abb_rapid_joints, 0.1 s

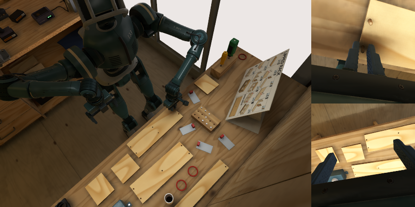R joints -13 120 32 129 -57 84 -131, 311 -277 320, 0 0 -100, 0 100 0, 110. L joints 82 24 -108 100 -103 71 -100, 411 66 32, 1 0 -100, 1 -100 0, 16. Torso joints 437. Base. Camera 823 -348 1147, -40 28 -87, 68 72 -8
T_ROB_R: MoveAbsJ [-12.6,120.0,32.0,129.1,-56.8,83.9,-130.9], vmax, fine, tool0;
T_ROB_R: g_MoveTo 110.0;
T_ROB_L: MoveAbsJ [81.7,24.2,-108.0,100.2,-102.5,70.6,-100.1], vmax, fine, tool0;
T_ROB_L: g_MoveTo 16.1;
Set_torso [437.1];
Set_base [0.0,0.0,0.0];

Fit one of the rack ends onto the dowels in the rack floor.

T_ROB_R: MoveAbsJ [-12.6,120.0,31.9,129.1,-56.9,83.9,-130.8], vmax, fine, tool0;
T_ROB_L: MoveAbsJ [83.2,24.7,-107.1,101.4,-101.2,71.8,-100.0], vmax, fine, tool0;
